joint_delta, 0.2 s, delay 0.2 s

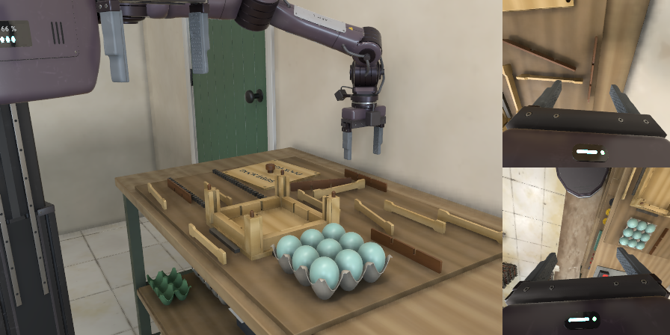R joints 153 -4 -140 99 -25 55 -164, 440 6 381, 1 -1 -100, 0 100 -1, 110. L joints 84 71 -125 34 -63 31 39, 326 738 104, 0 0 -100, 36 93 0, 89. Torso joints 847. Base. Camera 889 -352 416, -63 72 -28, 76 65 -3

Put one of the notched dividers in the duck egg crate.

R502502501503500499501500 L377431462404625615580431 B500500500
